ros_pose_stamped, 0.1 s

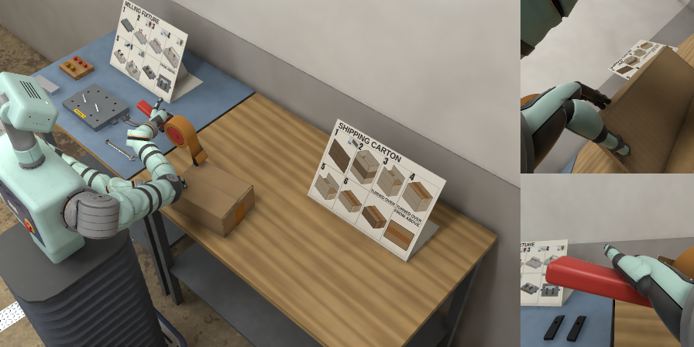R 523 220 197, 38 74 -55, 92 -26 28, 0, tips 54 80 66, 17 32 69, 4 35 62. L 383 -39 92, 60 -31 -73, -65 33 -68, 67, tips 9 2 105, 19 -78 107, 5 -78 106. Base. Camera -312 -1283 1643, 45 52 -73, 72 -69 -5
right_pose: {position: {x: 0.5233, y: 0.2198, z: 0.1965}, orientation: {x: -0.661, y: -0.583, z: -0.438, w: 0.175}}
right_gripper: {position: 0.0000}
right_thumb: {thumb_x: 0.0541, thumb_y: 0.0800, thumb_z: 0.0664}
right_index: {index_x: 0.0172, index_y: 0.0320, index_z: 0.0694}
right_middle: {middle_x: 0.0036, middle_y: 0.0351, middle_z: 0.0622}
left_pose: {position: {x: 0.3833, y: -0.0391, z: 0.0915}, orientation: {x: -0.487, y: 0.793, z: -0.313, w: 0.189}}
left_gripper: {position: 0.0670}
left_thumb: {thumb_x: 0.0091, thumb_y: 0.0018, thumb_z: 0.1053}
left_index: {index_x: 0.0190, index_y: -0.0778, index_z: 0.1074}
left_middle: {middle_x: 0.0047, middle_y: -0.0776, middle_z: 0.1064}
base: {forward: 0.0000, left: 0.0000, turn_left: 0.000}

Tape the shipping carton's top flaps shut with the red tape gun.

right_pose: {position: {x: 0.5244, y: 0.2349, z: 0.2272}, orientation: {x: -0.645, y: -0.542, z: -0.485, w: 0.234}}
right_thumb: {thumb_x: 0.0538, thumb_y: 0.0796, thumb_z: 0.0668}
right_index: {index_x: 0.0185, index_y: 0.0337, index_z: 0.0598}
right_middle: {middle_x: 0.0046, middle_y: 0.0368, middle_z: 0.0552}
left_pose: {position: {x: 0.3604, y: -0.0120, z: 0.0882}, orientation: {x: -0.440, y: 0.821, z: -0.320, w: 0.173}}
left_gripper: {position: 0.0532}
left_thumb: {thumb_x: 0.0028, thumb_y: -0.0090, thumb_z: 0.1058}
left_index: {index_x: 0.0179, index_y: -0.0770, index_z: 0.1079}
left_middle: {middle_x: 0.0042, middle_y: -0.0764, middle_z: 0.1064}
base: {forward: -0.0001, left: 0.0000, turn_left: 0.000}
